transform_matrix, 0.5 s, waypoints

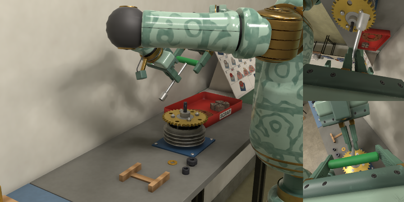R 404 -9 1107, 21 68 -70, 95 -31 -1, 110. L 415 28 1073, -23 -67 -71, 95 -32 0, 8. Base. Camera -196 1081 1402, 53 -79 -32, -83 -56 0
right matrix: 0.231 0.949 0.214 0.404 0.666 -0.314 0.677 -0.009 0.710 -0.014 -0.705 1.107; gripper: 0.110
left matrix: 0.220 0.949 -0.226 0.415 0.673 -0.315 -0.669 0.028 -0.706 -0.005 -0.708 1.073; gripper: 0.008
base: 0.000 0.000 0.000

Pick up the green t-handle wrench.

right matrix: 0.232 0.950 0.211 0.403 0.665 -0.313 0.678 -0.009 0.710 -0.017 -0.704 1.108; gripper: 0.093
left matrix: 0.219 0.949 -0.226 0.415 0.671 -0.315 -0.671 0.028 -0.708 -0.005 -0.706 1.074; gripper: 0.000
